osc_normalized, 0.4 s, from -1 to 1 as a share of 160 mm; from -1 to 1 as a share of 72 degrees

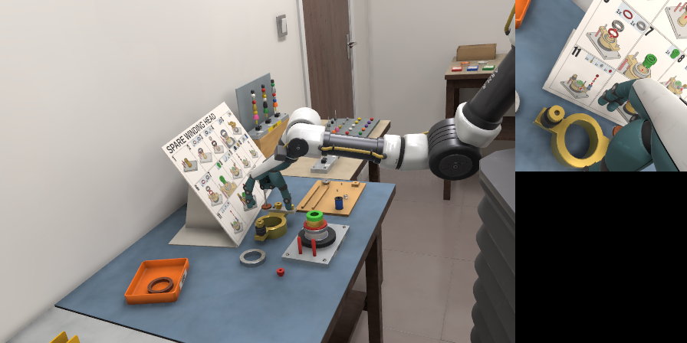R 533 -421 81, 0 0 -100, 96 -28 0, 87, tips 15 -4 124, 24 97 126, 6 98 126, -10 41 66, -21 39 59. Base. Camera 343 560 567, 19 -91 -37, -98 -15 -13

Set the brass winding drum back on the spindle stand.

[0.004, -0.005, 0.003, 0.000, 0.000, 0.000, -0.80, 0.000, 0.000, 0.000, 0.000, 0.000, 0.000, 0.000, 0.000, 0.000, 0.000, 0.000, 0.000, 0.000, 0.000, 0.000, 0.000, 0.000, 0.000]
